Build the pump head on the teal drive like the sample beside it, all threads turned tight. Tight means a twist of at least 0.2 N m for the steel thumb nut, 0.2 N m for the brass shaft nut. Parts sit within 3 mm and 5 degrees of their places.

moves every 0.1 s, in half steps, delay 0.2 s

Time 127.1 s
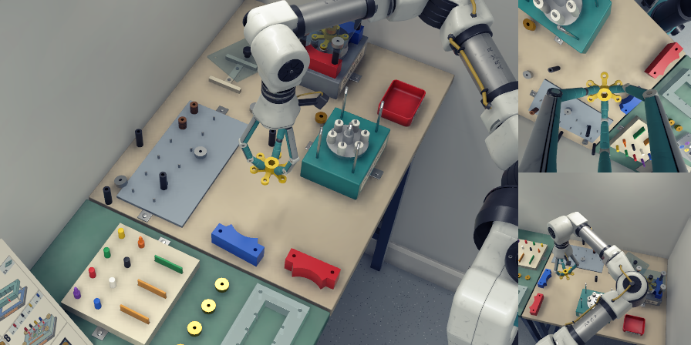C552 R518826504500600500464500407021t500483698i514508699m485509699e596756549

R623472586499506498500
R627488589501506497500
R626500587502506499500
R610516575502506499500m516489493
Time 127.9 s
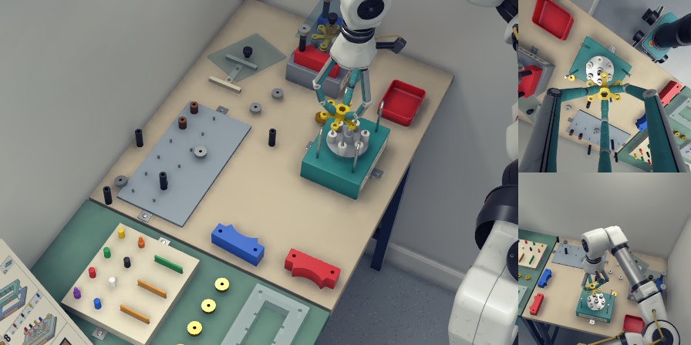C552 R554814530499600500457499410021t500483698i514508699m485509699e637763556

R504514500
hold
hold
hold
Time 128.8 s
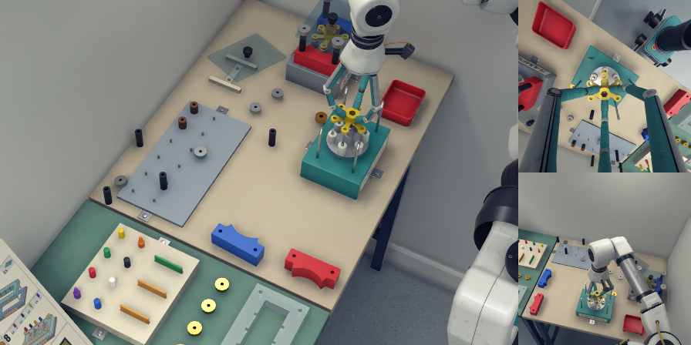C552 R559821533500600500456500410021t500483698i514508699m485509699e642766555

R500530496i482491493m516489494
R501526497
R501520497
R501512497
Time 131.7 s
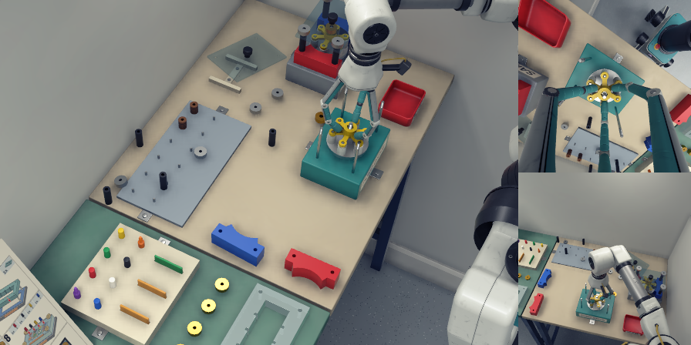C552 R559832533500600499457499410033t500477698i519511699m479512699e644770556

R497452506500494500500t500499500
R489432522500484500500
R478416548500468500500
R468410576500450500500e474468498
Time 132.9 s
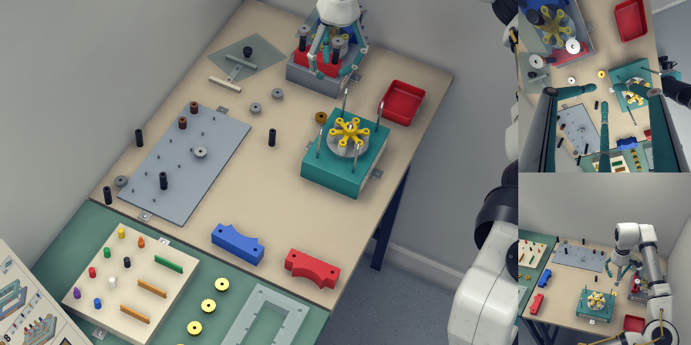C552 R548818559500600498528498404037t500475699i521513700m478513700e634765556

R502606495501452502500e513528502
R502580495501468502500
R502552495500480500500
hold
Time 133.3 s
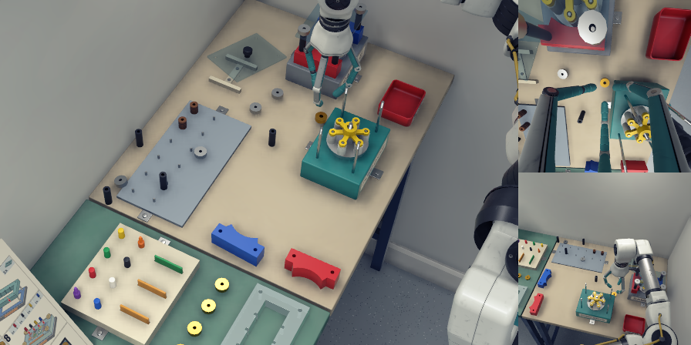C552 R547839561500600500562500422037t500475699i521513700m478513700e636772557

R501510497
hold
hold
hold
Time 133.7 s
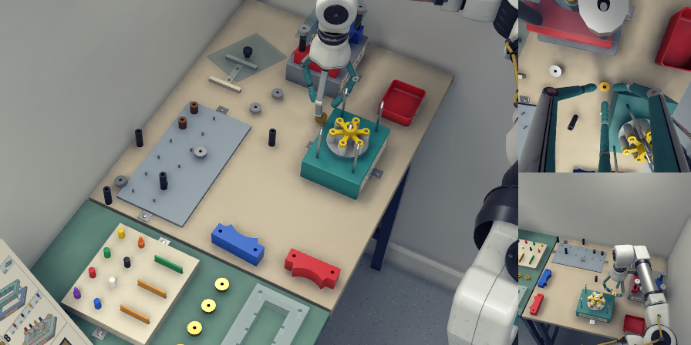C552 R547846561500600500569500427037t500475699i521513700m478513700e636773557

R501516497
R501536497
R501552497
R499552498501500502500
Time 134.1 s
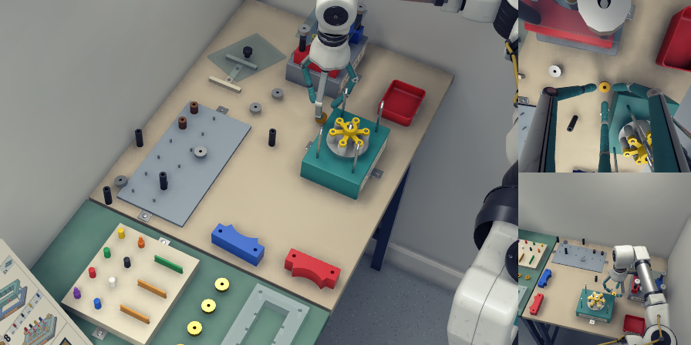C552 R547848561500600500569500427037t500475699i521513700m478513700e636773557

R501538497
hold
hold
hold
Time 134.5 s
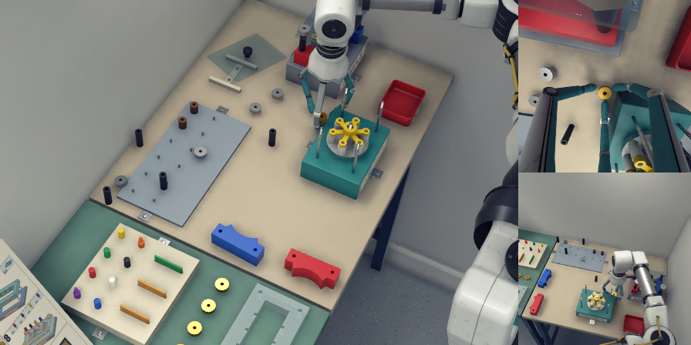C552 R547856561500600500569500427037t500475699i521513700m478513700e636776557

hold
Rt500502500i498498500m503498500
Rt500504500i496497500m505497500
Rt500504500i496497500m505497500
Rt500504500i495498500m504497500
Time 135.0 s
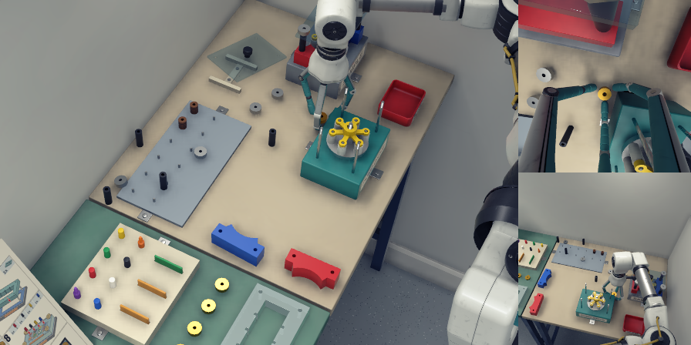C552 R547856561500600500569500427034t500476699i520512700m480512700e636776557

Rt500504500
Rt500502500i496498499m504498499
Rt500507498i490494496m512494496
Rt500514495i481489492m520489492
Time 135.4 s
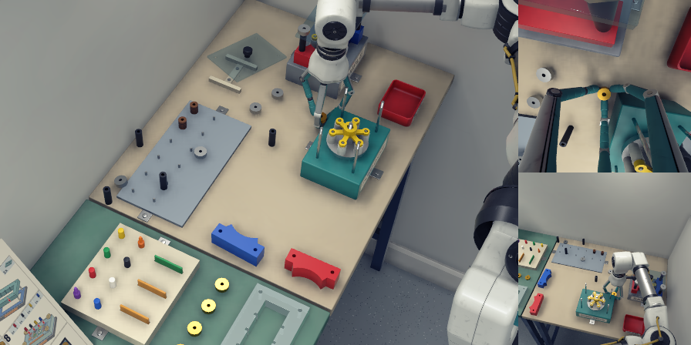C552 R547856561500600500569500427024t500481699i516509700m484509700e636776557

R501494497t500518493i477487490m523486489
R501478497500496500500m522486490
R501454497500490500500
R501420497500468500500
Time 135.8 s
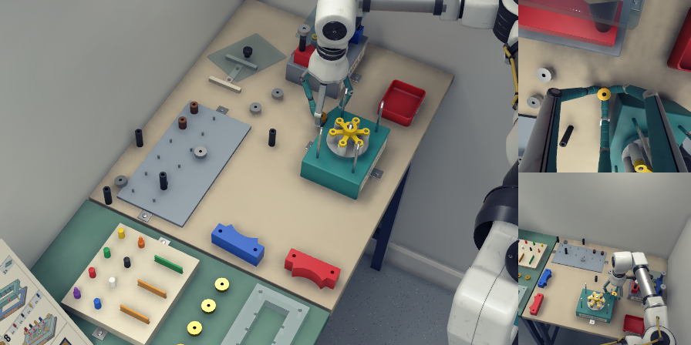C552 R547856561500600500569500427019t500483698i514508699m487508699e636776557

R501394497500442500500
R501378497500418500500
R500374496502404499500i482484492m519484491e492464498
R500378496502396499500i485483492m516484491e494464497
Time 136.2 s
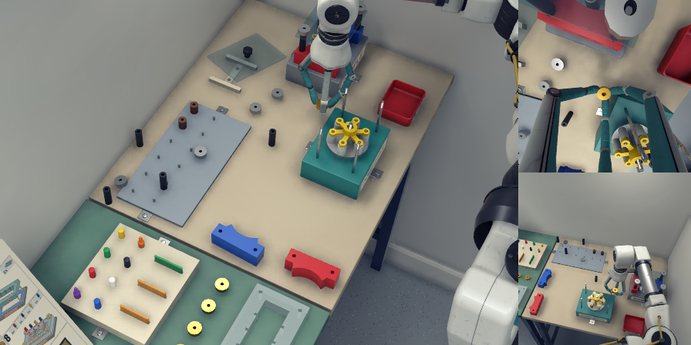C552 R547844561500600500582500443018t500482698i510510698m489509698e637774557

R502382495500394500500e488464495
R504392491500392500500i482486492m520487491e491468496
R506398486500392500500
R509404475502392499500
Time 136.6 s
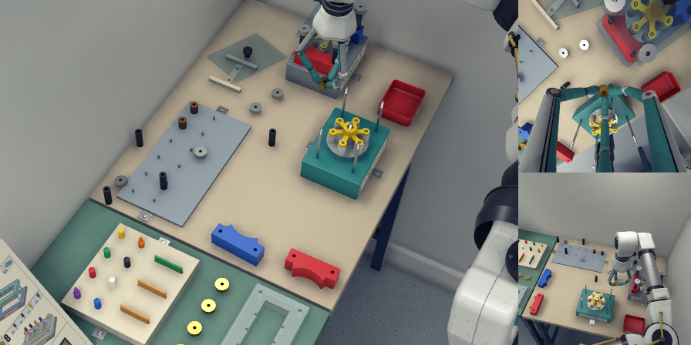C552 R547825561500600500600500497015t500483697i510508698m490507698e636768557

R513408466502392499500
R518416457502392499500
R520422448500392500500
R524428442500392500500
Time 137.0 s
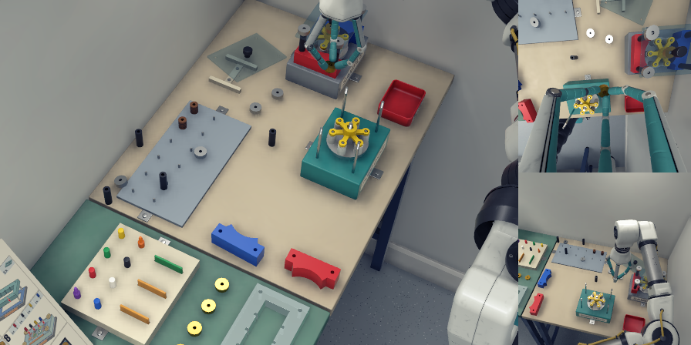C552 R549810557500600500584500554015t500484697i510509698m491508698e634764556

R526436434499392498500e503484496
R529444428499390498500e511478494
R531456422499392498500e517476493
R532484420500392500500e523492497
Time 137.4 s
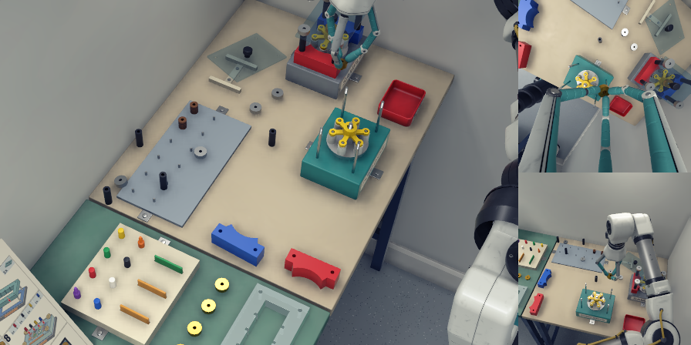C552 R553799548500600500538500593015t500484697i510509698m491508698e634761555

R532518424500392500500e527508499
R524558442500392500500
R515588465499394498500
R507608483499398498500
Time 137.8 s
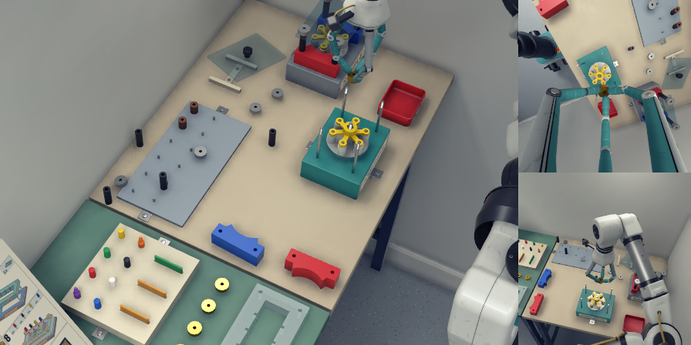C552 R557797536499600501478499597015t500484697i510509698m491508698e637758555

R502614492499408498500
R502598495500428500500
R502574495500448500500
R501544497500470500500
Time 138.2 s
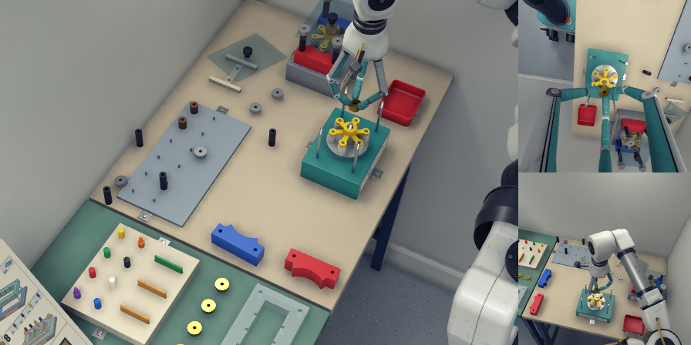C552 R559814533500600500429500571015t500484697i510509698m491508698e640765556

hold
R501506497
hold
hold
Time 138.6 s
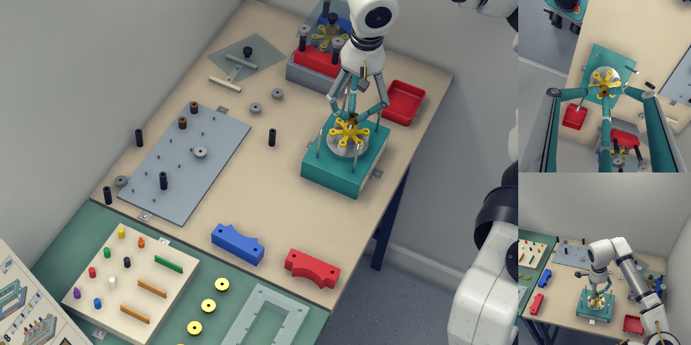C552 R559822533500600500418500558015t500484697i510509698m491508698e642769556

hold
R504496495510496519500
R510498493522492536500
R515498490528490544500
R515498490528490544500
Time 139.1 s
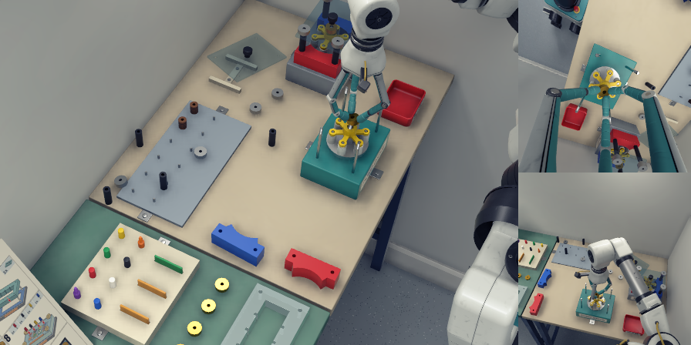C552 R559822533499600501418498557015t500484697i510509698m491508698e643769556

R510498493521490534500
R506498494515492524500
R504502495508496514500
R500508496
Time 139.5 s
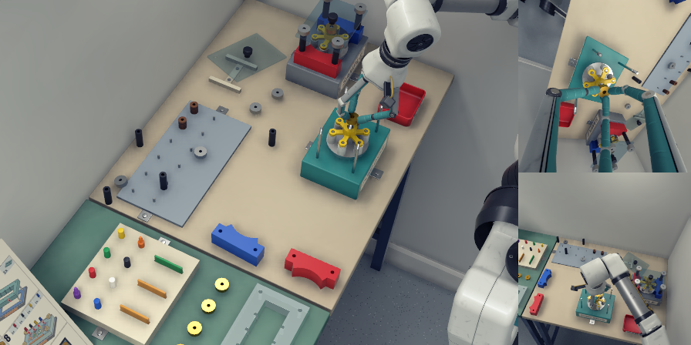C552 R559822533477596514418473551015t500484697i510509698m491508698e658773553

R499512498
R501512497
R501508497
hold
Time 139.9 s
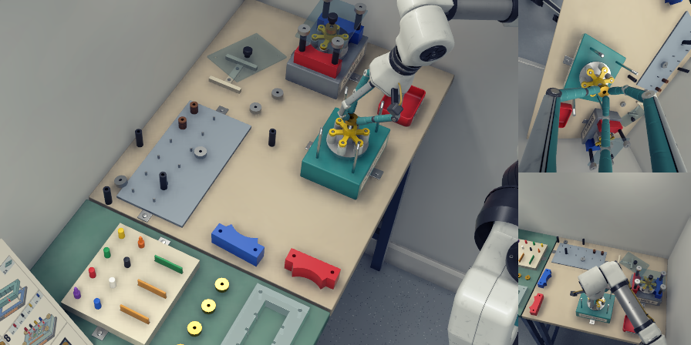C552 R559823533468593518420464547015t500484697i510509698m491508698e662775551

hold
hold
hold
R501500497
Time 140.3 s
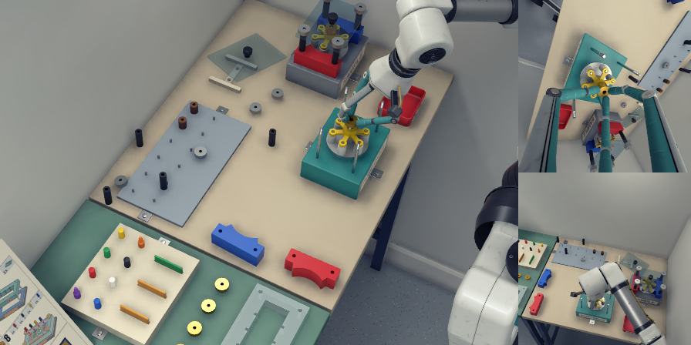C552 R559825533469593518420464547015t500484697i510509698m491508698e662775551

hold
R500502496
hold
hold
R499500498502498499500
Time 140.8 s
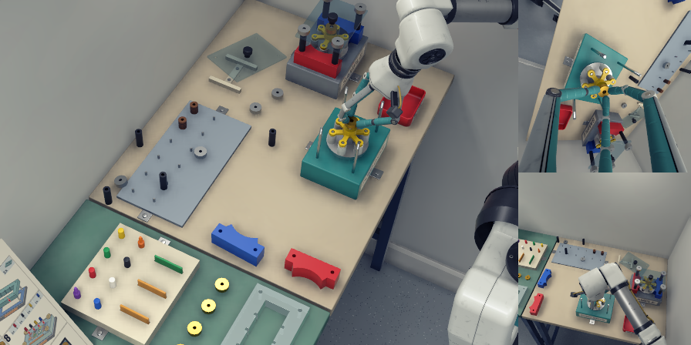C552 R559825533469593518420464548015t500484697i510508699m492508698e662775551

R499498498501498497500t500510498i488491494m511491495
R499498498501494493500t500499501i501498499m497498499
R497498499498490488500t500492502i511504501m488504501
R496498500494484480500t500491502i513504501m486505502e472488508
R494498501493478474500
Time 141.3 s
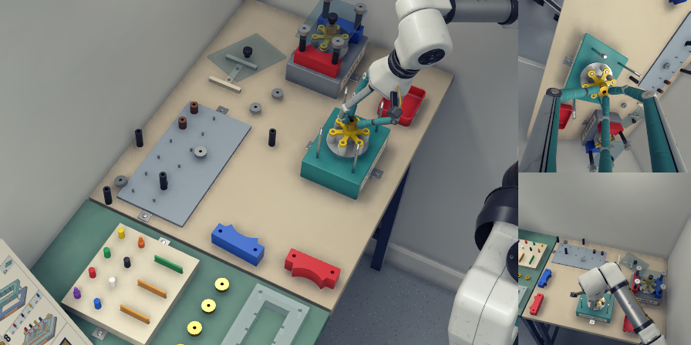C552 R559825533470594518419465546015t500483698i510509698m491508698e662775552

R493498499491472471500t500498500i503502500
R493502499490470469500m499500500
R493502499488470470500
R493504499488472473500
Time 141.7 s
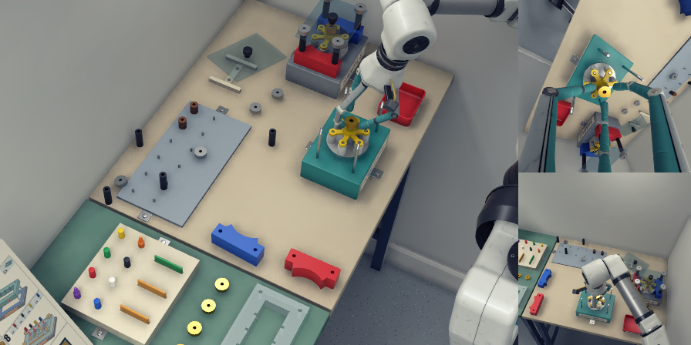C552 R559826533480597511410477538039t500474700i523512699m478513700e655773554

R494502497488476477500e459490508
R496502497491480482500
hold
hold
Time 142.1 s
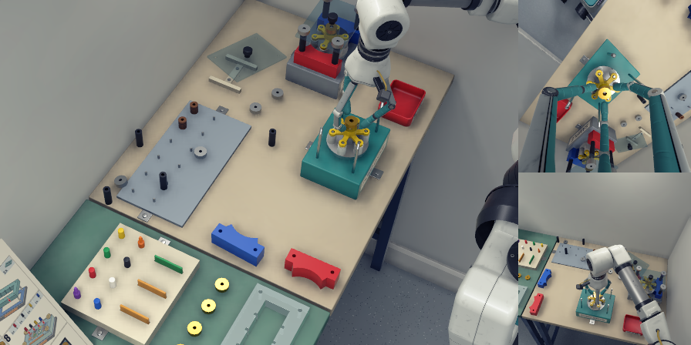C552 R559827533493600504404493525038t500474699i522513699m478512700e646771556

hold
hold
R499498498502506499500t500502500i498499500m503499499
R499498498502512499500t500504500i496498500m505497499
